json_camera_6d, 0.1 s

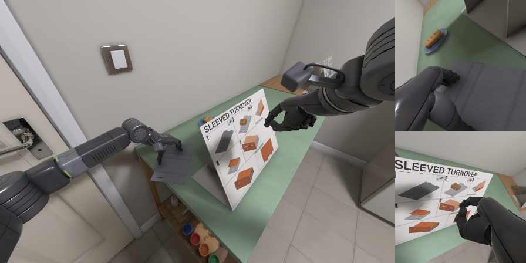R 208 18 347, 0 81 59, 0 -59 81, 0, tips 33 78 94, 29 110 121, 5 40 64, -10 38 59, -22 38 55. L -122 109 651, 2 79 61, -70 45 -56, 96, tips 14 11 122, 21 -106 124, 4 -106 125, -13 -107 122, -28 -104 102. Base. Camera 1288, 0 -80 -59
{"right": {"position": [0.208, 0.018, 0.347], "rotation": [-1.000, -0.001, 0.000, 0.001, -0.592, 0.806], "gripper": 0.000, "thumb": [0.033, 0.078, 0.094], "index": [0.029, 0.110, 0.121], "middle": [0.005, 0.040, 0.064], "ring": [-0.010, 0.038, 0.059], "little": [-0.022, 0.038, 0.055]}, "left": {"position": [-0.122, 0.109, 0.651], "rotation": [0.715, 0.417, -0.561, -0.699, 0.449, -0.557], "gripper": 0.096, "thumb": [0.014, 0.011, 0.122], "index": [0.021, -0.106, 0.124], "middle": [0.004, -0.106, 0.125], "ring": [-0.013, -0.107, 0.122], "little": [-0.028, -0.104, 0.102]}, "base": [0.000, 0.000, 0.000]}

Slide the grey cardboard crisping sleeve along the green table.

{"right": {"position": [0.208, 0.017, 0.347], "rotation": [-1.000, 0.000, 0.001, 0.001, -0.593, 0.806], "gripper": 0.000, "thumb": [0.033, 0.078, 0.094], "index": [0.029, 0.110, 0.121], "middle": [0.005, 0.040, 0.064], "ring": [-0.010, 0.038, 0.059], "little": [-0.022, 0.037, 0.055]}, "left": {"position": [-0.122, 0.114, 0.648], "rotation": [0.696, 0.422, -0.581, -0.718, 0.431, -0.546], "gripper": 0.096, "thumb": [0.015, 0.010, 0.123], "index": [0.021, -0.106, 0.124], "middle": [0.005, -0.105, 0.126], "ring": [-0.013, -0.107, 0.122], "little": [-0.028, -0.104, 0.102]}, "base": [0.000, 0.000, 0.000]}
